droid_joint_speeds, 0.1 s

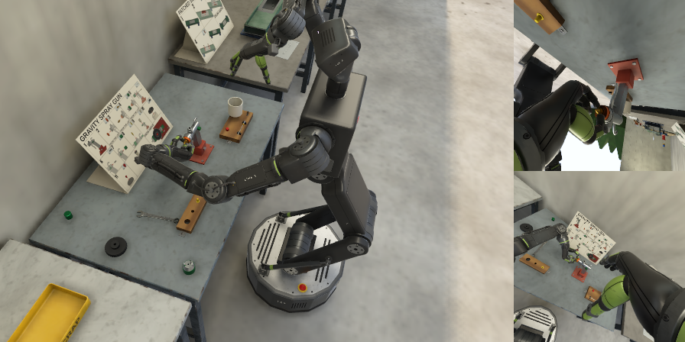R joints 143 13 -80 107 109 -98 97, 295 35 1298, 0 0 -100, 100 0 0, 96, tips 15 -12 123, 21 106 124, 4 106 125, -13 107 122, -28 104 102. L joints 54 20 -42 50 104 -97 131, 538 60 935, 4 -100 -2, 61 0 79, 6, tips 17 -32 107, 18 -61 107, 6 -44 68, -9 -40 61, -21 -39 55. Torso joints 455. Base. Camera 1 1000 2042, 16 -62 -77, -95 -31 6

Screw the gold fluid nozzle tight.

[-0.01, 0.01, -0.01, 0.00, -0.01, 0.01, 0.00, 0.00, 0.000, 0.000, 0.000, 0.000, 0.000, 0.000, 0.000, 0.000, 0.000, 0.000, 0.000, 0.000, 0.000, 0.000, 0.000, -0.43, 0.49, -0.06, 1.22, -0.42, 1.14, -0.78, 1.00, 0.000, 0.000, 0.000, 0.000, 0.000, 0.000, 0.000, 0.000, -0.010, 0.000, 0.001, -0.016, -0.002, -0.006, -0.012, 0.002, 0.000, 0.000, 0.00]
